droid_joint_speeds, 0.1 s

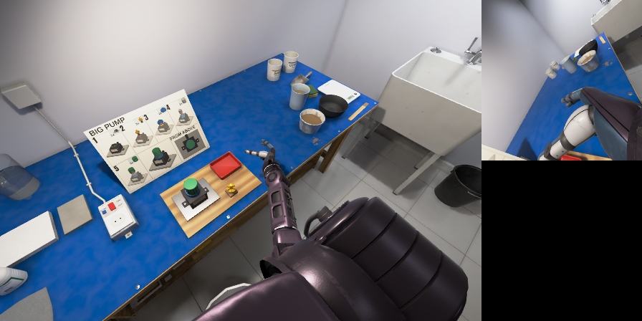R joints 4 3 37 77 52 -13 41, 502 -412 184, 97 18 -17, 14 -96 -24, 81, tips 13 -11 103, 20 89 104, 5 90 105, -8 34 56, -17 32 50. Torso joints 848. Base. Camera 110 -47 801, 48 -36 -80, -60 -80 0

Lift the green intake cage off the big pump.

[0.12, 0.22, -0.86, 0.03, -1.14, -0.12, 0.12, 0.00, 0.000, 0.000, 0.000, 0.000, 0.000, 0.000, 0.000, 0.000, 0.000, 0.000, 0.000, 0.000, 0.000, 0.000, 0.000, -0.004, 0.000, 0.000, 0.00]
